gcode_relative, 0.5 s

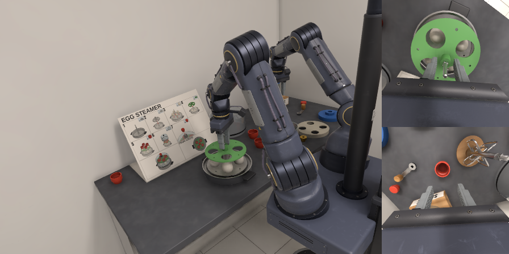R 522 -400 141, 1 0 -100, 34 94 0, 54. L 404 129 137, 0 0 -100, -31 95 0, 36. Camera -281 753 688, 74 -51 -44, -62 -77 -15

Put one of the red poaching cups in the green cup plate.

T2 G91 G1 X50.3 Y60.7 Z13.3 A0.9 B-3.4 C-1.2 S67.8
